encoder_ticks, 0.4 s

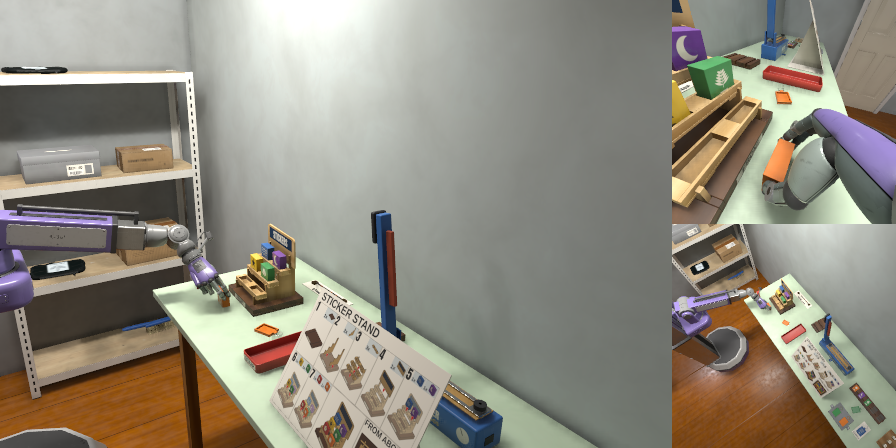R joints 13 80 62 -42 -57 111, 662 -247 51, 47 -6 -88, -13 -99 0, 50, tips 15 13 122, 23 78 123, 6 78 122, -8 30 72, -17 31 63. Torso joints 616. Base. Camera 47 -1700 797, 56 76 -31, 81 -59 1
2200,2957,62,1570,1404,3306,50,15,13,122,23,78,123,6,78,122,-8,30,72,-17,31,63,616,0,0,2048

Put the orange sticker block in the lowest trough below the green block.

2226,3027,93,1611,1368,3217,35,16,44,114,22,60,120,6,61,119,-8,28,66,-16,31,58,616,0,0,2048
